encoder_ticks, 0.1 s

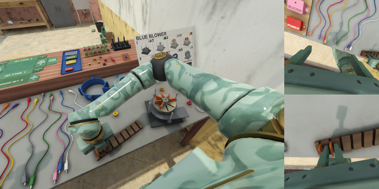R joints 91 9 -106 106 -129 91 66, 364 18 33, 0 0 -100, 12 -99 0, 16. L joints 110 64 -80 105 154 -139 96, 448 347 292, 0 0 -100, 0 -100 0, 110. Torso joints 307. Base. Head -31 47. Camera 147 -41 522, 58 -35 -73, -51 -86 0
3078,2148,847,3250,580,3080,2793,16,3301,2779,1140,3241,3802,463,3144,110,307,0,0,2048,1695,2583

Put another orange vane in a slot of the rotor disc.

3079,2149,847,3252,580,3081,2795,0,3301,2779,1140,3241,3802,463,3144,110,307,0,0,2048,1697,2584
